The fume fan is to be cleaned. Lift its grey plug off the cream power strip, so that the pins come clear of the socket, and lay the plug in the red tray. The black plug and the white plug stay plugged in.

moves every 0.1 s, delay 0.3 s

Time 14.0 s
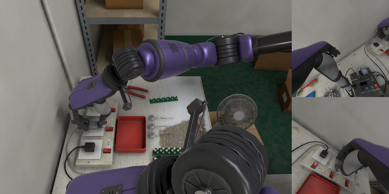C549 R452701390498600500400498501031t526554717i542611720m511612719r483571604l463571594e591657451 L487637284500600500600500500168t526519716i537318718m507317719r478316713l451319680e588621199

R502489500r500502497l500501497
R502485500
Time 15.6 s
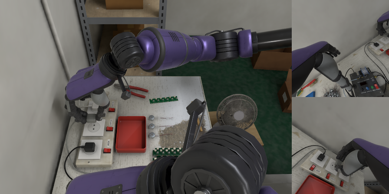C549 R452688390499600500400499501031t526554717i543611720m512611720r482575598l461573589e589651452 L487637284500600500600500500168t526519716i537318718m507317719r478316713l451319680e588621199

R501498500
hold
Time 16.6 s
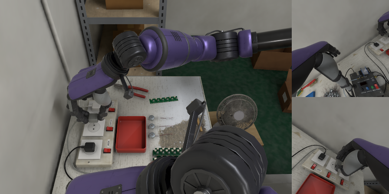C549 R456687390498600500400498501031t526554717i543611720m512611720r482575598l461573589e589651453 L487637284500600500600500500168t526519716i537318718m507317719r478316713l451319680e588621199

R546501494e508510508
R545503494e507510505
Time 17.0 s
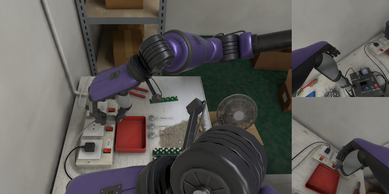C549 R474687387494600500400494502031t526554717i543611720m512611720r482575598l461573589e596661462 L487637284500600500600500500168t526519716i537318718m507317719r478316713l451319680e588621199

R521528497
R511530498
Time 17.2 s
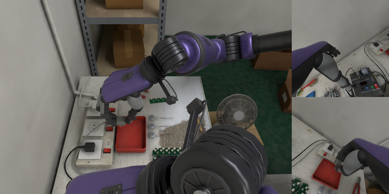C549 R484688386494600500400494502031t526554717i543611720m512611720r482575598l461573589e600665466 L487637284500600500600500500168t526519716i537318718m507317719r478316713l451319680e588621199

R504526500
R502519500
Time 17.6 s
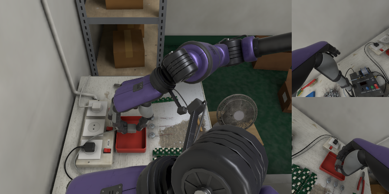C549 R491699385497600500400497501031t526554717i543611720m512611720r482575598l461573589e605672469 L487637284500600500600500500168t526519716i537318718m507317719r478316713l451319680e588621199

R501501500
hold
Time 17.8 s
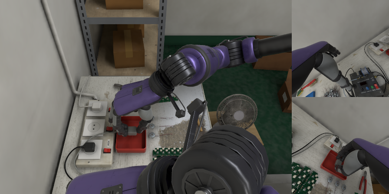C549 R492703385498600500400498501031t526554717i543611720m512611720r482575598l461573589e606674469 L487637284500600500600500500168t526519716i537318718m507317719r478316713l451319680e588621199

hold
hold
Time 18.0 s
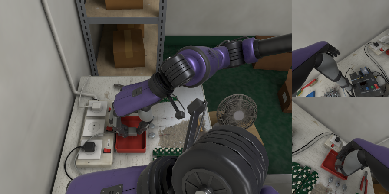C549 R491704385498600500400498501031t526554717i543610720m512611720r482575598l461573589e607675469 L487637284500600500600500500168t526519716i537318718m507317719r478316713l451319680e588621199

hold
R501501500
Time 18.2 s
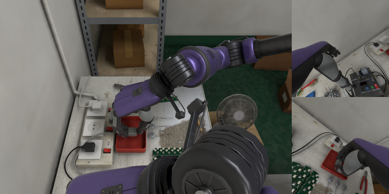C549 R492704385498600500400498501031t526554717i543610720m512611720r482575598l461573589e607675469 L487637284500600500600500500168t526519716i537318718m507317719r478316713l451319680e588621199

hold
hold
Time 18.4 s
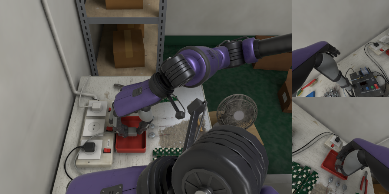C549 R492704385498600500400498501031t526554717i543610720m512611720r482575598l461573589e607675469 L487637284500600500600500500168t526519716i537318718m507317719r478316713l451319680e588621199

Rt506552479
Rt504539486i496480493m498481492r500499503l501499503
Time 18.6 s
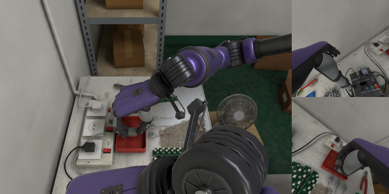C549 R491705385498600500400498501031t526554717i543610720m512611720r482575598l461573589e607675469 L487637284500600500600500500168t526519716i537318718m507317719r478316713l451319680e588621199

Rt501512496i498496498m499496497r500498507l502497510
Rt500493500i499507500m500507500r500496514l501498509
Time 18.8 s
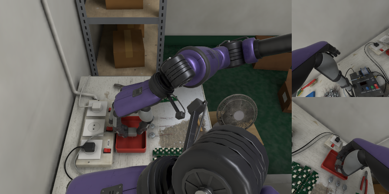C549 R491705385498600500400498501031t526554717i543610720m512611720r482575598l461573589e607675469 L487637284500600500600500500168t526519716i537318718m507317719r478316713l451319680e588621199

Rt500491500i500509500m500508500l501497511
Rt500490501i500509500m500508501r500499508
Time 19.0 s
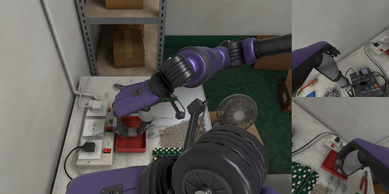C549 R491705385498600500400498501031t526554717i542611720m511611719r482574600l462572591e607675469 L487637284500600500600500500168t526519716i537318718m507317719r478316713l451319680e588621199

Rt500494501i500504500m500504500r500500504
Rt500499500i500499500m500501500l501500502
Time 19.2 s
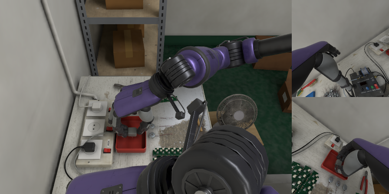C549 R492705385498600500400498501038t526551717i541614719m511615719r483571609l462570598e607675469 L487637284500600500600500500168t526519716i537318718m507317719r478316713l451319680e588621199

R501496500t500501500i500498500m500499500
R501486500
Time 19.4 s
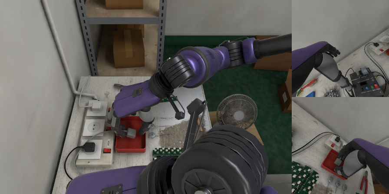C549 R492705385498600500400498501050t526544718i541620719m511620719r483571614l462568603e607675469 L487637284500600500600500500168t526519716i537318718m507317719r478316713l451319680e588621199

R501472500t500496500i500505500m500504500
R504459499t500487500i500514500m500513500e486481494
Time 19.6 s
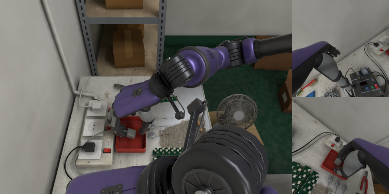C549 R492705385498600500400498501050t526544718i541620719m511620719r483570615l463568604e607675468 L487637284500600500600500500168t526519716i537318718m507317719r478316713l451319680e588621199

R507452499e485478495
R513451500i500507500e486480495
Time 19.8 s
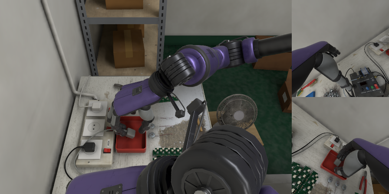C549 R491702385498600500400498501049t526544718i541619719m511620719r483571615l463568604e606674468 L487637284500600500600500500168t526519716i537318718m507317719r478316713l451319680e588621199

R518455500e488483495
R520464499e491486496
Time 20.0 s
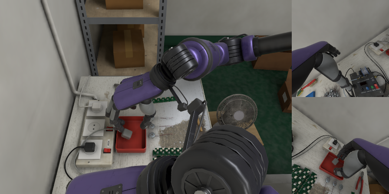C549 R492692385498600500400498501067t526536718i541629719m511629719r483571615l463568604e604671468 L487637284500600500600500500168t526519716i537318718m507317719r478316713l451319680e588621199

R519473500
R512485500
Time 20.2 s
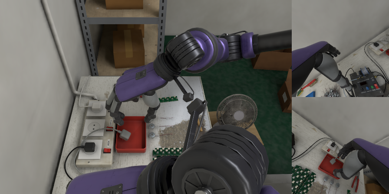C549 R495682385497600500400497501075t526532718i541633719m511632719r483571615l463568604e602666469 L487637284500600500600500500168t526519716i537318718m507317719r478316713l451319680e588621199

R504495500
L501499500
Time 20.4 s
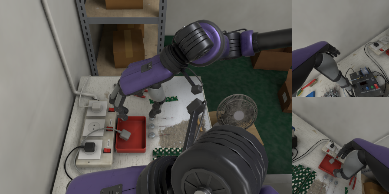C549 R500675385496600500400496501075t526531718i541633719m511633719r483571615l463568604e600663469 L487637284500600500600500500168t526519716i537318718m507317719r478316713l451319680e588621199

hold
hold
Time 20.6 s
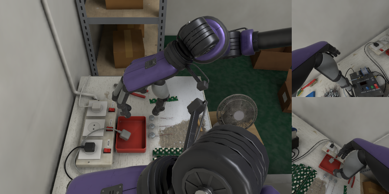C549 R502672385497600500400497501075t526531718i541633719m511633719r483571615l463568604e600662470 L487637284500600500600500500168t526519716i537318718m507317719r478316713l451319680e588621199

hold
R501498500
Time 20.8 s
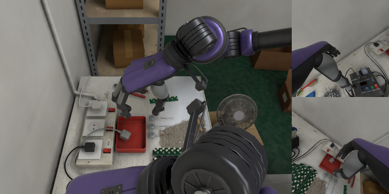C549 R501673385498600500400498501075t526531718i541633719m511633719r483571615l463568604e600662469 L487637284500600500600500500168t526519716i537318718m507317719r478316713l451319680e588621199

hold
hold
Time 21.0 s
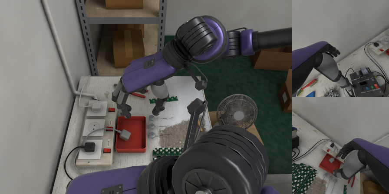C549 R501672385498600500400498501075t526531718i541633719m511633719r483571615l463568604e599662469 L487637284500600500600500500168t526519716i537318718m507317719r478316713l451319680e588621199

hold
hold
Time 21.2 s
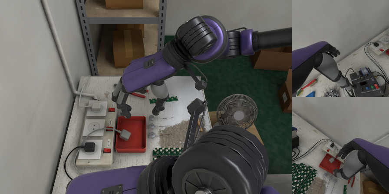C549 R501672385498600500400498501075t526531718i541633719m511633719r483571615l463568604e599662469 L487637284500600500600500500168t526519716i537318718m507317719r478316713l451319680e588621199

hold
hold
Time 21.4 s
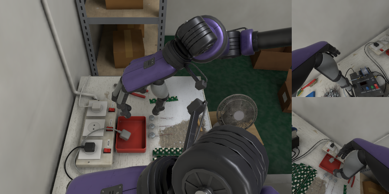C549 R501672385498600500400498501075t526531718i541633719m511633719r483571615l463568604e599661469 L487637284500600500600500500168t526519716i537318718m507317719r478316713l451319680e588621199

hold
hold
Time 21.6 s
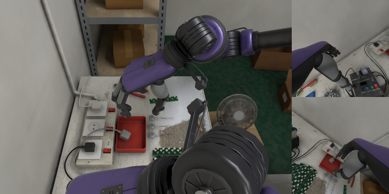C549 R501672385498600500400498501075t526531718i541633719m511633719r483571615l463568604e599661469 L487637284500600500600500500168t526519716i537318718m507317719r478316713l451319680e588621199

hold
hold
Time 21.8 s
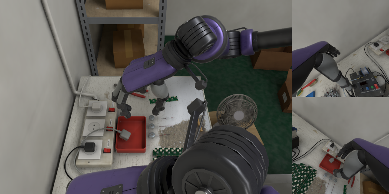C549 R501672385498600500400498501075t526531718i541633719m511633719r483571615l463568604e599661469 L487637284500600500600500500168t526519716i537318718m507317719r478316713l451319680e588621199

hold
hold
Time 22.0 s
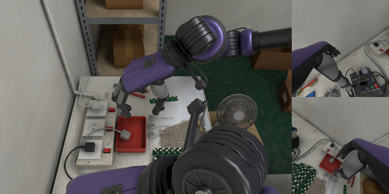C549 R501672385498600500400498501075t526531718i541633719m511633719r483571615l463568604e599661469 L487637284500600500600500500168t526519716i537318718m507317719r478316713l451319680e588621199

hold
hold
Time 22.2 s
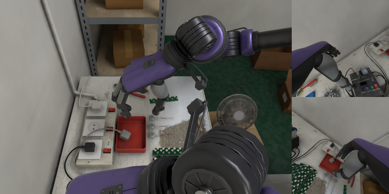C549 R501672385498600500400498501075t526531718i541633719m511633719r483571615l463568604e599661469 L487637284500600500600500500168t526519716i537318718m507317719r478316713l451319680e588621199

hold
hold
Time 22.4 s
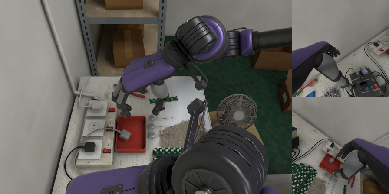C549 R501672385498600500400498501075t526531718i541633719m511633719r483571615l463568604e599661469 L487637284500600500600500500168t526519716i537318718m507317719r478316713l451319680e588621199

hold
hold
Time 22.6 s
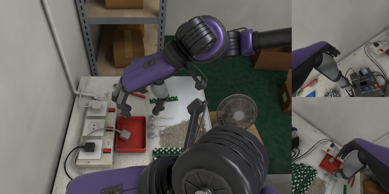C549 R501672385498600500400498501075t526531718i541633719m511633719r483571615l463568604e599661469 L487637284500600500600500500168t526519716i537318718m507317719r478316713l451319680e588621199

done
